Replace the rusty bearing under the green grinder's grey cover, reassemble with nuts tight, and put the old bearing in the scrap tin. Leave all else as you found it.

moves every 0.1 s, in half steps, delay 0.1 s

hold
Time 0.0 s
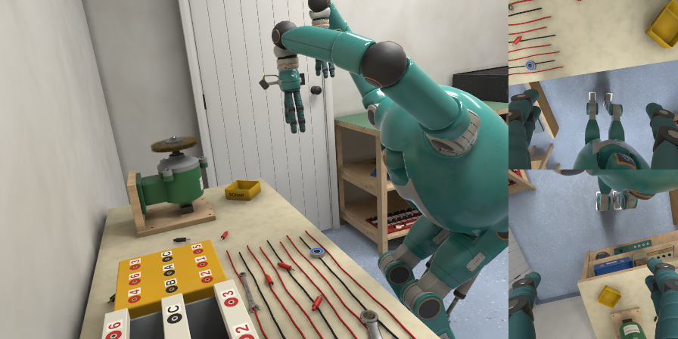C517 R562524590499600500507500400126t500425646i512574647m488574647e597503645 L522551509500600500492500600126t500575645i512426647m488426647e569516455

L500488500
L500470500
L502468500
hold
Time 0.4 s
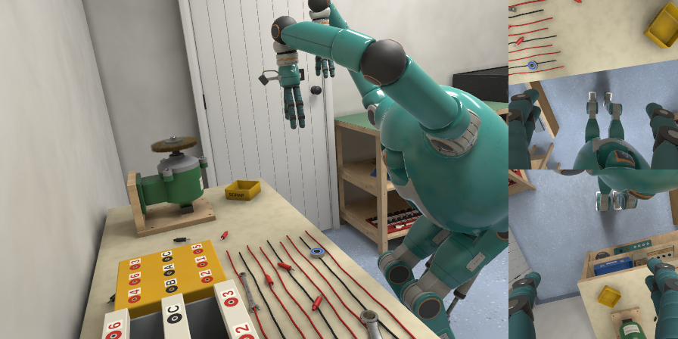C517 R562524590499600500507500400126t500425646i512574647m488574647e597503645 L522547509500600500492500600126t500575645i512426647m488426647e569515456

hold
L498500500
hold
hold
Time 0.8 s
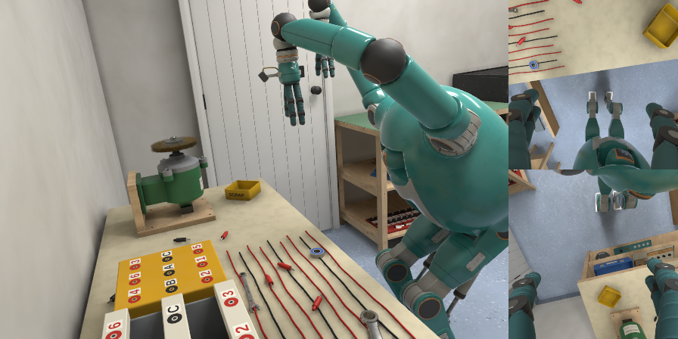C517 R562524590499600500507500400126t500425646i512574647m488574647e597503645 L522546509500600500492500600126t500575645i512426647m488426647e569514456

B503498501
B510494504
L498502502 B519489508
B529484513
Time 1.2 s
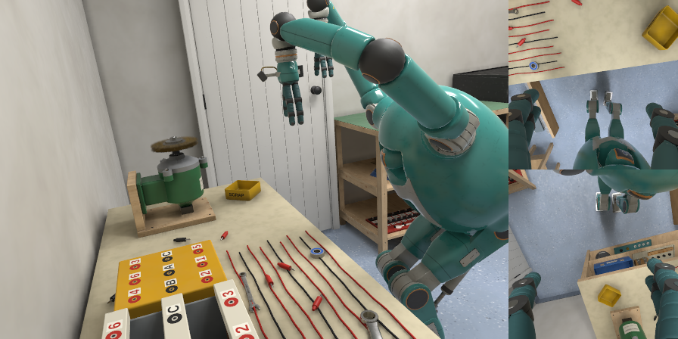C517 R559524590499600501508501400126t500425646i512574647m488574647e595503646 L521546509500600500491500600126t500575645i512426647m488426647e568514457

B538479516
B546475519
B551472521
B555470523
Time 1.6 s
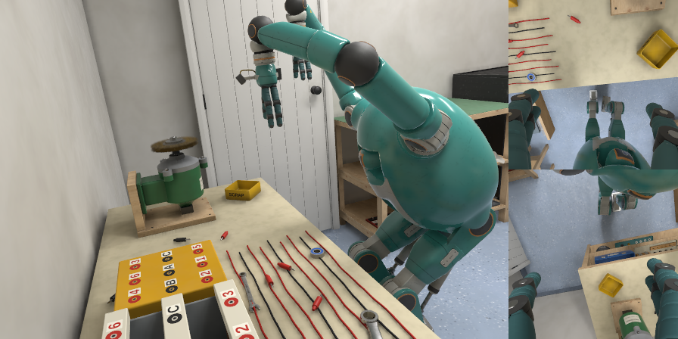C517 R539524594499600500513501401126t500425646i512574647m488574647e574503650 L504546511500600500486500599126t500575645i512426647m488426647e556514461

B557468525
B558468525
B557469524
B554471522
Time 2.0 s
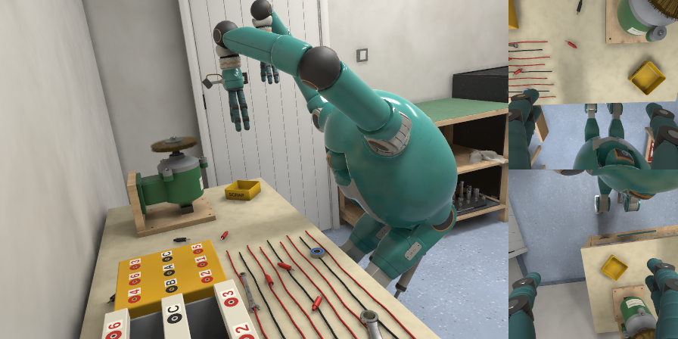C517 R505524598499600500521500402126t500425646i512574647m488574647e532503657 L478546513500600500478500598126t500575645i512426647m488426647e531514467

B548474521
B542477518
B535480515
B526485511
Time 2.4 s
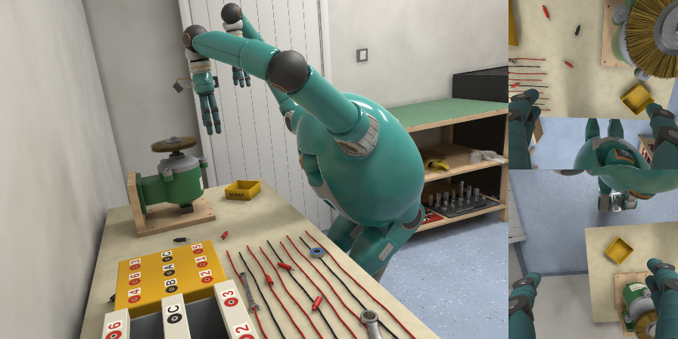C517 R484525599500600500526500404126t500425646i512574647m488574647e511503659 L462547512500600500473500596126t500575645i512426647m488426647e519514469

B517491507
B507496503
hold
hold
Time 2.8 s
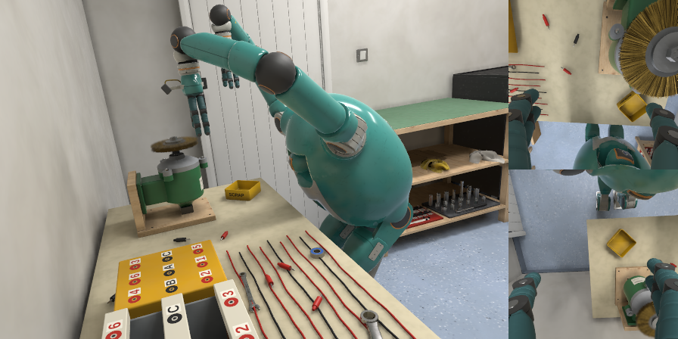C517 R477524599499600500528500404126t500425646i512574647m488574647e500503660 L456547512500600500471500596126t500575645i512426647m488426647e513514470

hold
hold
hold
hold
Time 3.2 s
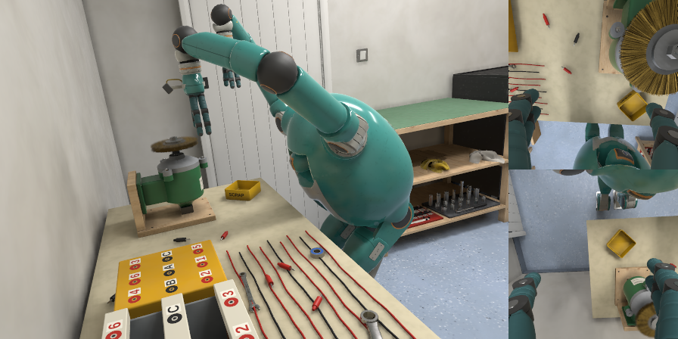C517 R478524599499600500528500404126t500425646i512574647m488574647e501503660 L456546512500600500471500596126t500575645i512426647m488426647e513514470

hold
hold
hold
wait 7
R500496500 L500496500e495506497
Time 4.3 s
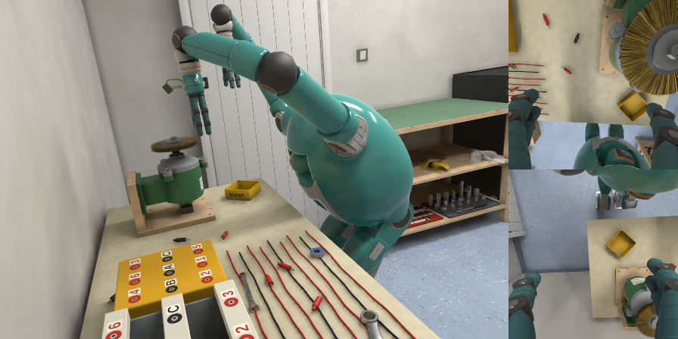C517 R478524599499600500528500404126t500425646i512574647m488574647e500503660 L456546512500600500471500596126t500575645i512426647m488426647e513514470

R502482500e496488501 L502480500e481514494
R504466501500500502500e500472502 L502462500500500502500e473512494
R504454501e504460501 L502452500e475498501
R502452500e504456499 L502452500e489478506
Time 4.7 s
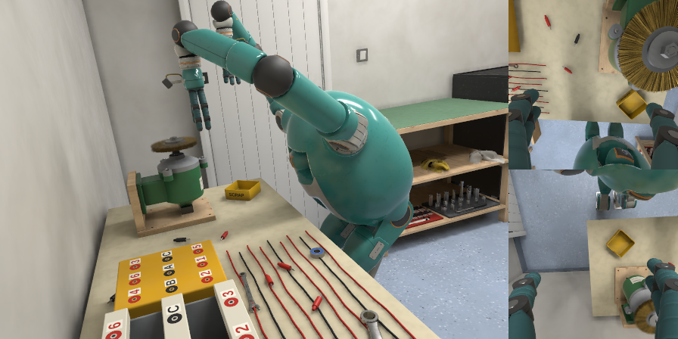C517 R478520599499600500528501404126t500425646i512574647m488574647e500500660 L457542512499600500471500596126t500575645i512426647m488426647e509516469

R498460500e502458498 L498462500e499466504
R496476499e500466502 L496478499e502472502
R494494499500500498500 L496498499500500498500
R496502499
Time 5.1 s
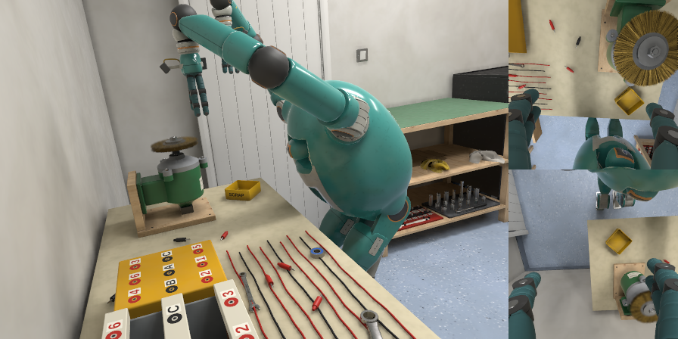C517 R478512599498600500528501404126t500425646i512574647m488574647e501491660 L457533512499600500471500596126t500575645i512426647m488426647e508510470

hold
hold
hold
hold
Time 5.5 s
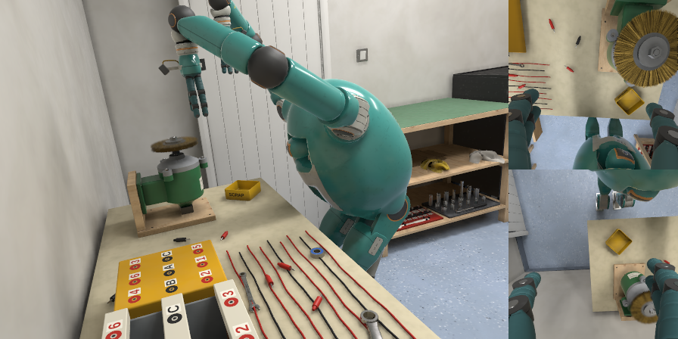C517 R478512599499600500528500404126t500425646i512574647m488574647e501491660 L456534512500600500471500596126t500575645i512426647m488426647e508510470

hold
R500500498496500499500
R501502496492500498500
R499504494490500498500e506502511 L500500500
R500504492486500499500e512500513
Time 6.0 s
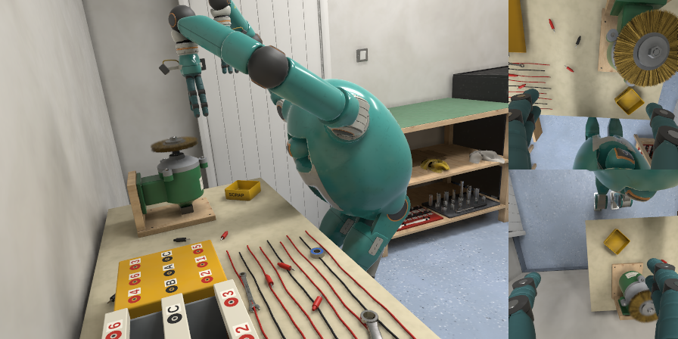C517 R478512598500600498528498404126t500425646i512574647m488574647e500492661 L456534512500600500471500596126t500575645i512426647m488426647e508510470

R500502488482500498500e511504517
R499502487480498498500e510506520
R497502485476498497500e510508522
R500500482472500496500e511510527
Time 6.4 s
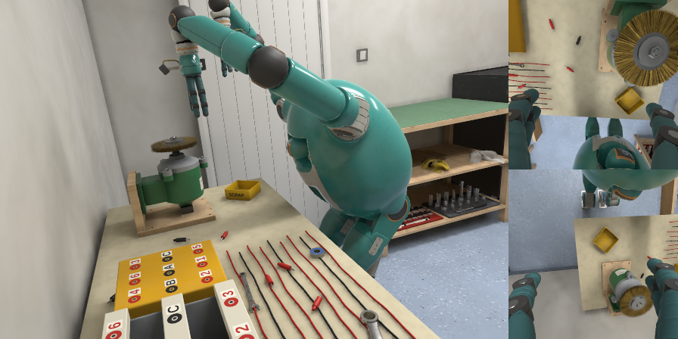C517 R477513595502599483529483406126t500425646i512574647m488574647e503493666 L456534512500600500471500596126t500575645i512426647m488426647e508510470

R498498479468502495500e512512529
R496494479464502497500e513514533
R493492476460502496500e511518535
R491486476458502495500e511522535
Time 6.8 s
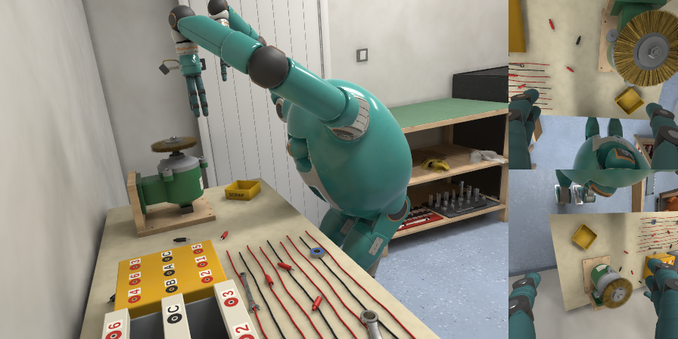C517 R477512591504593463527463411126t500425646i512574647m488574647e505495671 L456534512500600500471500596126t500575645i512426647m488426647e508510470

R489480475454504495500e511524537
R484474476451506492500e508528538
R480468478449508491500e506530540
R475464481445510491500e504534540
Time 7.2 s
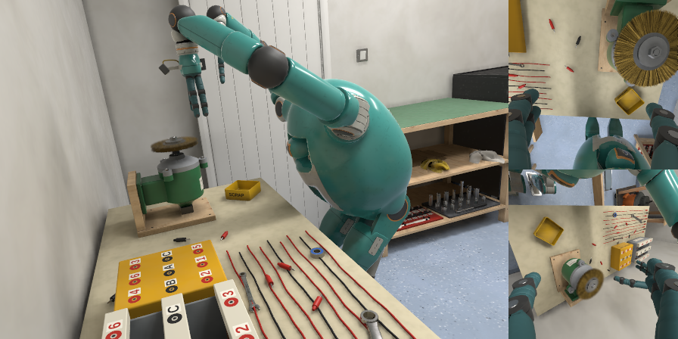C517 R474507584507571430521430431126t500425646i512574647m488574647e508502680 L456534512500600500471500596126t500575645i512426647m488426647e508510470

R469460483443512490500e502538539
R461458490443514488500e497542536
R454456495444518484500e493544533
R445458499442522482500e488546530
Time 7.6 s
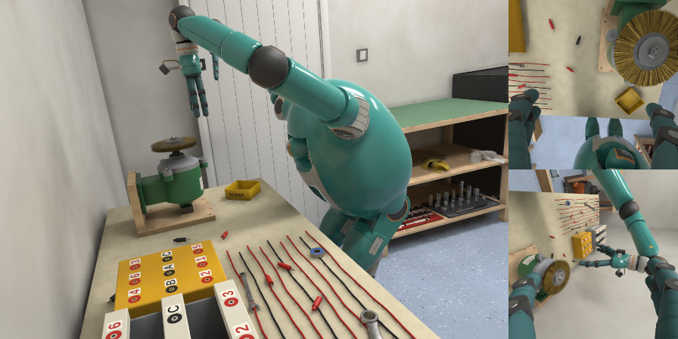C517 R467497580503535406509407465126t500425646i512574647m488574647e507510688 L456534512500600500471500596126t500575645i512426647m488426647e508510470

R436464505445524480500e484548529
R427474509448526475500e479548524
R420488510451528469500e474548519
R414504509456530468500e470546514
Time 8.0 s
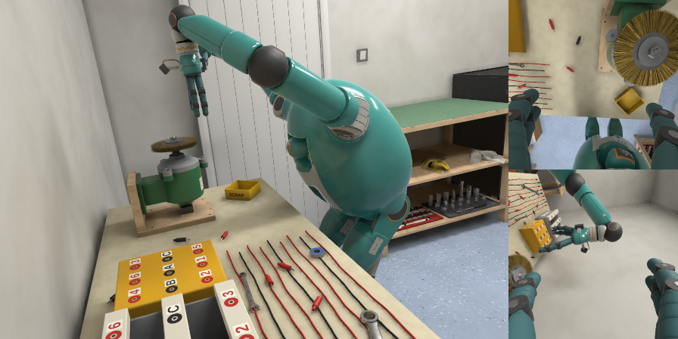C517 R452489582488496401489401506126t500425646i512574647m488574647e503520693 L456534512500600500471500596126t500575645i512426647m488426647e508510470

R413516506464534468500e468542508
R415524507473536474500
R421518508482540490500
R434506511497542505500
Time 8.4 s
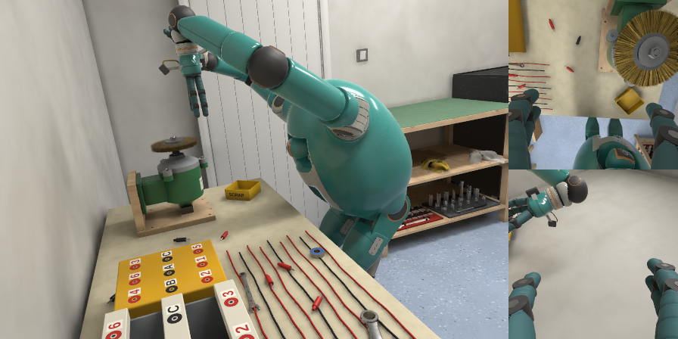C517 R435491584465478409474409532126t500425646i512574647m488574647e497527694 L456534512500600500471500596126t500575645i512426647m488426647e508510470

R449498512509540516500e475512493 Le500498500
R460496508518538520500
R464510505527534516500
R473502505531530517500
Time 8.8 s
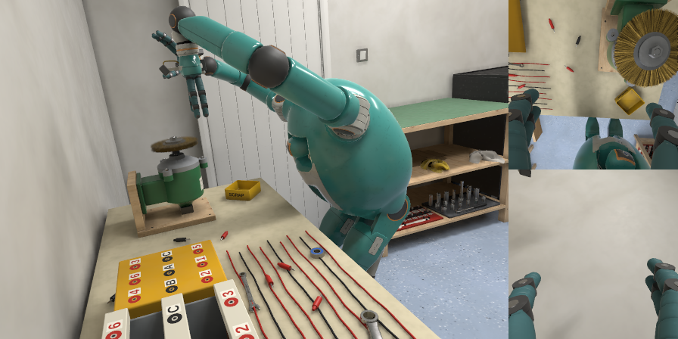C517 R421492586440477424495406533126t500425646i512574647m488574647e490531692 L456534512500600500471500596126t500575645i512426647m488426647e508510470

R478520497538526514500
R485526493543522511500
R492532490547518510500e481490484
R500536488551514509500e483484482
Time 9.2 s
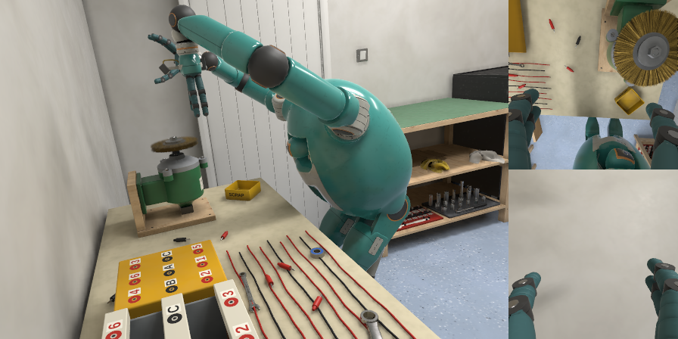C517 R416497586428492431507400504126t500425646i512574647m488574647e485531689 L456534512500600500471500596126t500575645i512426647m488426647e508510470

R507538487556508507500
R506544489556504504500
R502550492558500498500e480482478
R496560497560498488500e479480475
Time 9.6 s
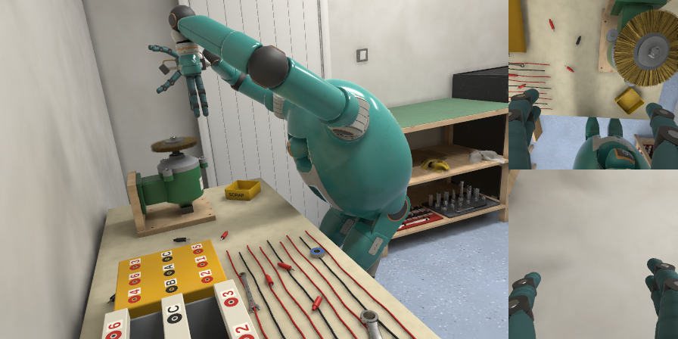C517 R417507584424516437510408463126t500425646i512574647m488574647e480528685 L456534512500600500471500596126t500575645i512426647m488426647e508510470

R490568508558500477500e474478468
R485576515554500464500e473474464
R487572522550500457500e475472462
R497568526544498454500e478472461
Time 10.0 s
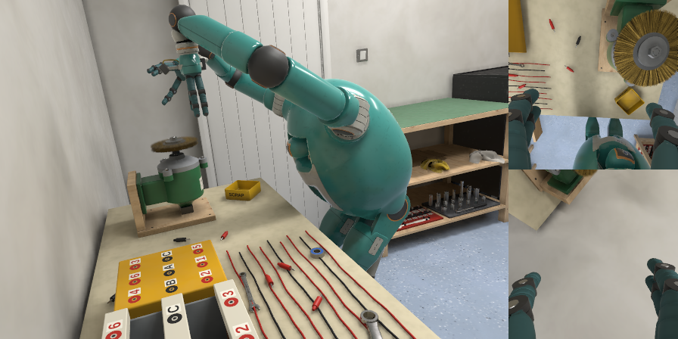C517 R415521585430550449497427432126t500425646i512574647m488574647e476524679 L456534512500600500471500596126t500575645i512426647m488426647e508510470

R509560526540498455500e481472461
R517548528537498459500e485472464
R523536529534496462500e488472467
R525524528530494463500e492474470
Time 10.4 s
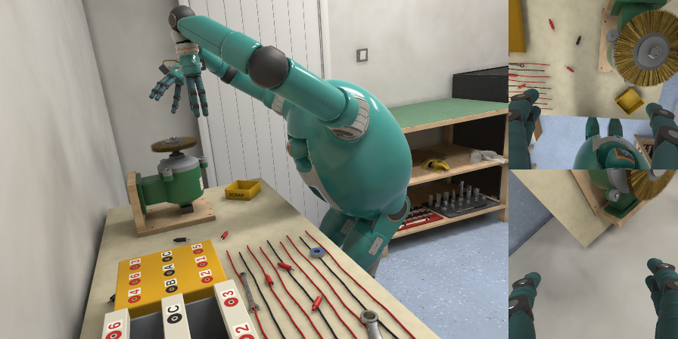C517 R417535592453583469479455413126t500425646i512574647m488574647e472518671 L456534512500600500471500596126t500575645i512426647m488426647e508510470

R527518528527494467500e494474470
R527510526525494470500e497474473
R528500522520494473500e499476475
R527496520517496477500e500480480
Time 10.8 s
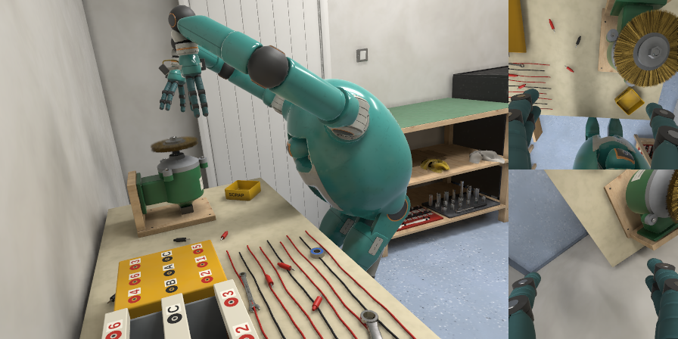C517 R423539598477596486475480405126t500425646i512574647m488574647e471512665 L456534512500600500471500596126t500575645i512426647m488426647e508510470

R523494519515496479500e500482482
R519492516512496482500e501484484
R516494511509496486500e501488486
R512494509506496489500e502490490
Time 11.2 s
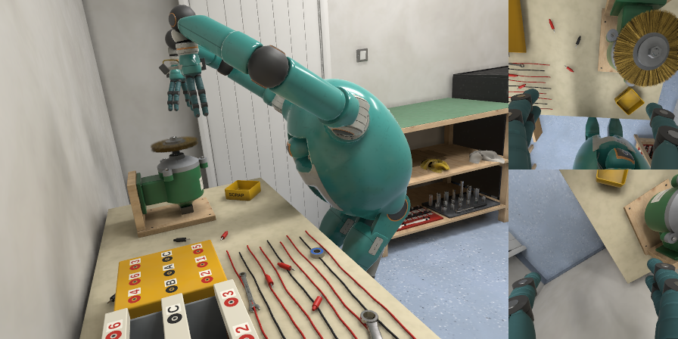C517 R429538603495600497477496403126t500425646i512574647m488574647e472508661 L456534512500600500471500596126t500575645i512426647m488426647e508511470

R509494508506498493500
hold
R502500500500500498500
hold
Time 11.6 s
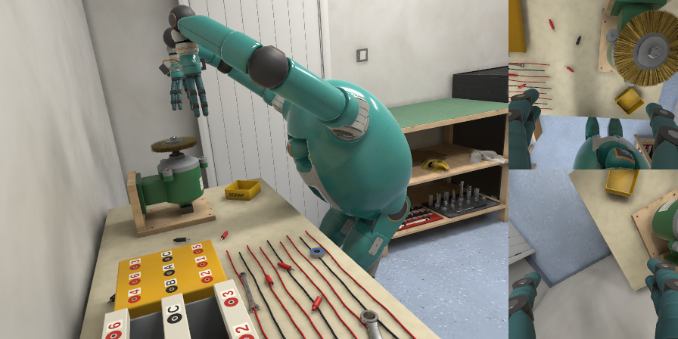C517 R431537604499600500479500402126t500425646i512574647m488574647e472507660 L456534512500600500471500596126t500575645i512426647m488426647e508510470

hold
R500540502 L516496471500488500500t500497500i500503500m500503500e527486479
R500580502 L533496441500470500500t500489500i500511500m500511500e558474457
R502596500502500500500 L545514420500442500500t500488500i500512500m500512500e576484438
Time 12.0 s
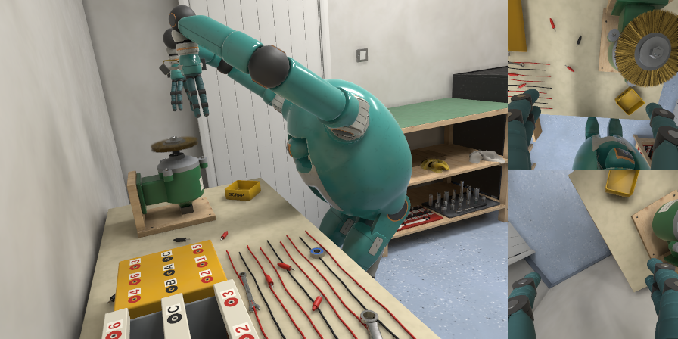C517 R431541604500600500479500402126t500425646i512574647m488574647e472508661 L457534510500600500468500595126t500575646i512427647m488427647e510509468

R502596498 L551536411500416500500t500489500i500511500m500511500e580506429
R500596500 L554548407500404500500t500492500i500511500m500511500e580522429
R500590500 L554548407500402500500t500494500i500511500m500511500e581526435
R500554502 L554548407500402500500t500495500i500511500m500511500e584528442
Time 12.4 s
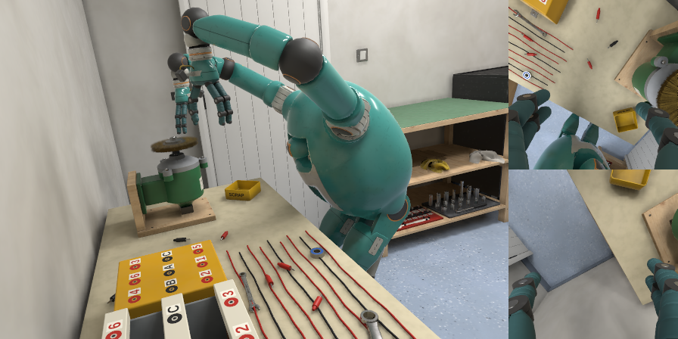C517 R431564604500600501479501402126t500425646i512574647m488574647e470516666 L470541488500600500417500556100t500560646i512443647m488443647e532511450

R500518502 L554548407500402500500t500494500i500511500m500511500e582530450
L552550407500402500500t500493500i500511496m500511496e580534457
L552550407500402500500t500492500i500511492m500511492
L552548407500402500500t500492499i500512486m500512486
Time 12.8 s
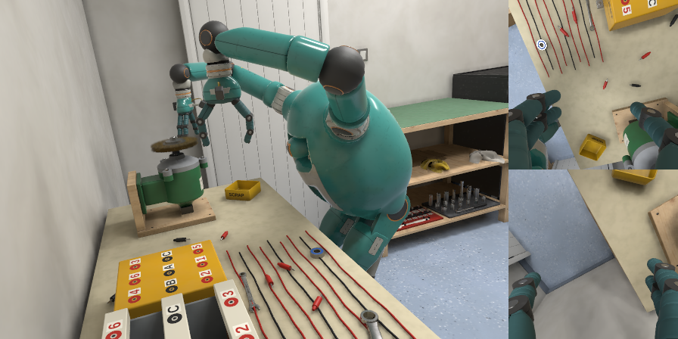C517 R431569604500600501478500402126t500425646i512574647m488574647e470516667 L480551471499600500400499494082t500554646i512454646m488454646e546516442

L554546409500402500500t500491497i500512487m500512487
L554548407500402498500t500491493i500511491m500511491
L552548407500404498500t500491490i500510496m500510496
L552548407500404500500t500489487i500502499m500502499
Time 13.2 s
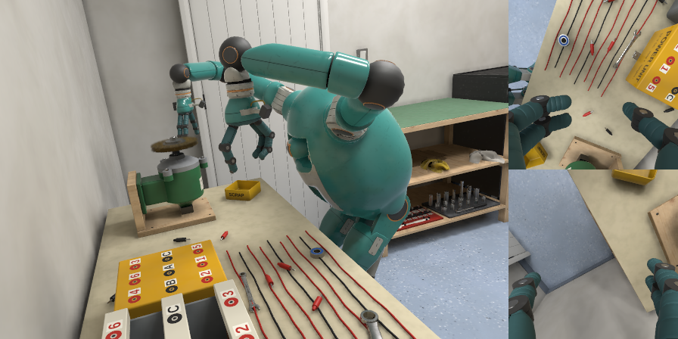C517 R431569604500600500478500402126t500425646i512574647m488574647e470516667 L492561450500600500430500428056t500543643i512470632m488470632e562525437

L552548409498402500500t500489490i500504500m500504500
L552548409498402500500t500491494i500502500m500502500
L552548407500402500500t500493498
L554548407500402500500t500498501
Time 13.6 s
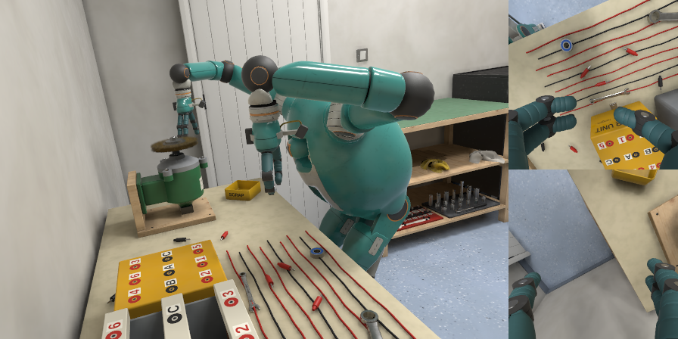C517 R431569604500600500478500402126t500425646i512574647m488574647e470516667 L504572430500600500496500400038t500530630i512475631m488475631e576532436

L552548407500404500500i500506498m500506498e536520503
L552548409500404500500t500498500i500501500m500501500e528516504
L552548409500404500500t500497499
L552550407498402500500i500498501m500498501
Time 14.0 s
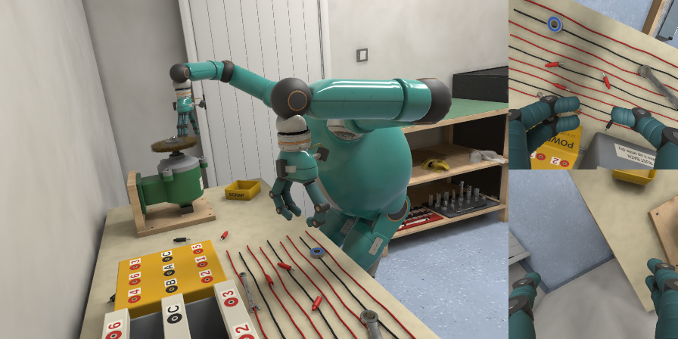C517 R431569604500600500478500402126t500425646i512574647m488574647e470516667 L515583410500600501565501424032t500528631i512478630m488478630e584535437

L550548408498406500500i500498500m500498500
L552550409498420500500
L551552411500438500500
L545562421500466500500
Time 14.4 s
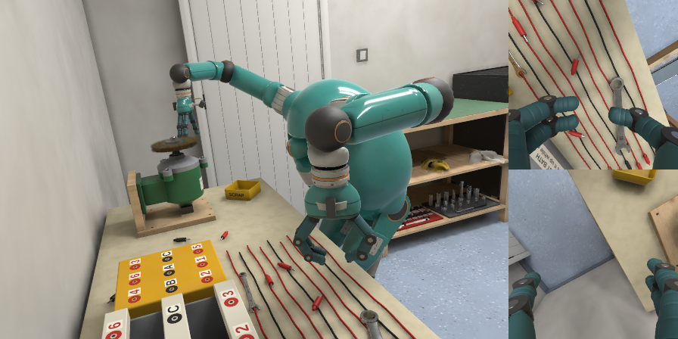C517 R431569604500600500479500402126t500425646i512574647m488574647e470516667 L529595387500600501599500488032t500525630i512476631m488476631e583535437

L533568437
L520544463498500500500
L506514489
hold
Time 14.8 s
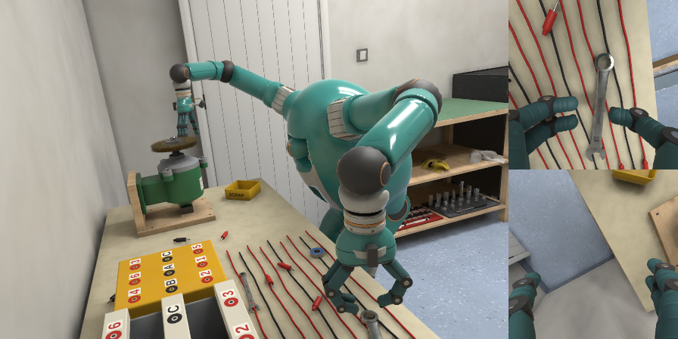C517 R431569604500600501478500402126t500425646i512574647m488574647e470516667 L535606376500600501600500497032t500525630i512476630m488476630e578535435

hold
L498500500
hold
hold
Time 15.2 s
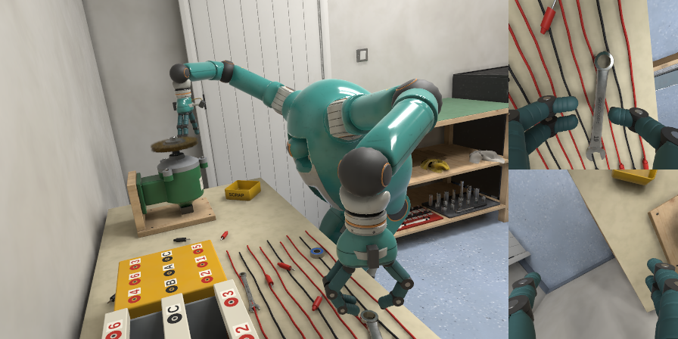C517 R431569604500600501478500402126t500425646i512574647m488574647e470516667 L535606376500600500600500497032t500525630i512476630m488476630e578535435

hold
L507518487
L512536474
L512542470
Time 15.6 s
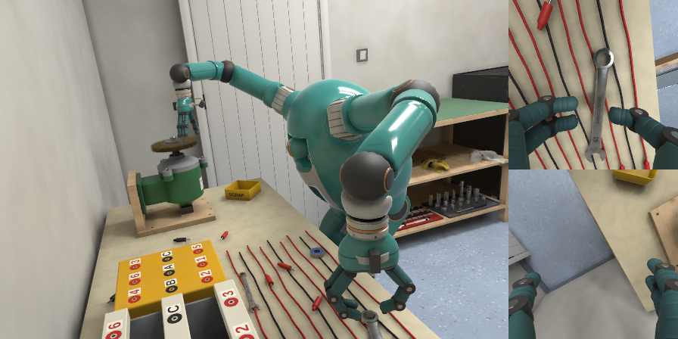C517 R431569604500600501479500402126t500425646i512574647m488574647e470516667 L536610373500600500600500497032t500525630i512476630m488476630e575535435

L512544472500502502500
L510546482
L506548491
L501536496
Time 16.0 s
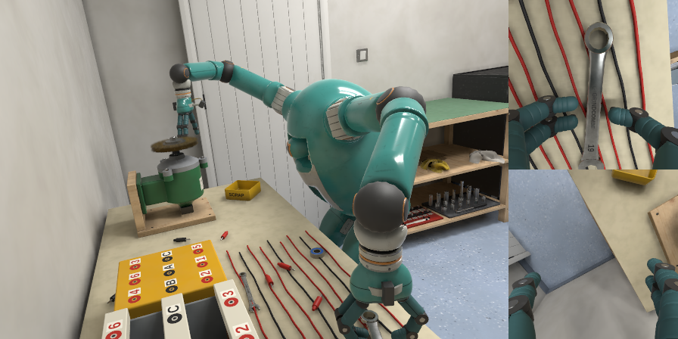C517 R431569604500600501479500402126t500425646i512574647m488574647e470516667 L538618369500600500600500496032t500525630i512476630m488476630e570537434

L498522500
L500514500
L502510500
hold
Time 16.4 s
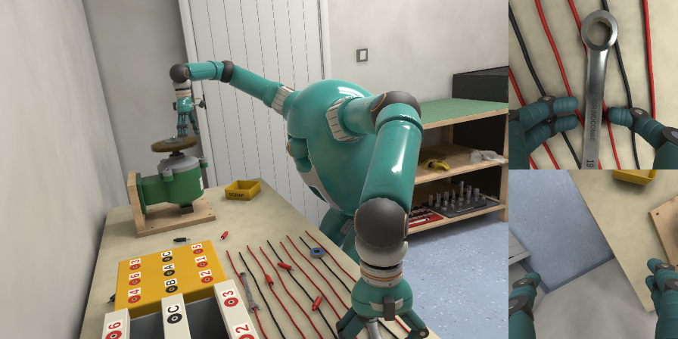C517 R431569604500600501479500402126t500425646i512574647m488574647e470516667 L538623369500600500600500496032t500525630i512476630m488476630e567539433

L498502500
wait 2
Lt500496500i500504500m500504500
Lt500495500i500505500m500505500
hold
Lt500497500i500505500m500505500
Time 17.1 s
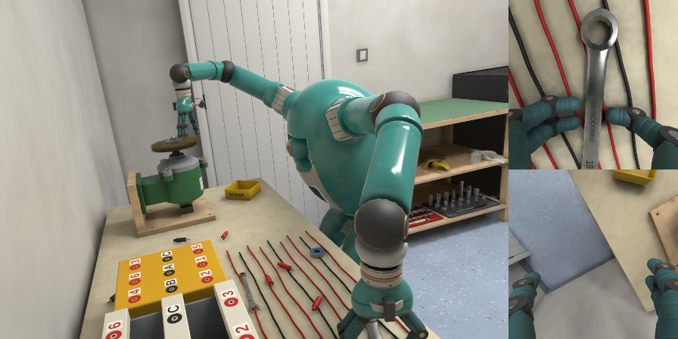C517 R431569604500600501478500402126t500425646i512574647m488574647e470516667 L538623369500600500600500496024t500521629i512480630m488480630e567539433

Lt500498500i500505500m500505500
Lt500498500i500505500m500505500
Lt500497500i500505500m500505500
Lt500497500i500505500m500505500
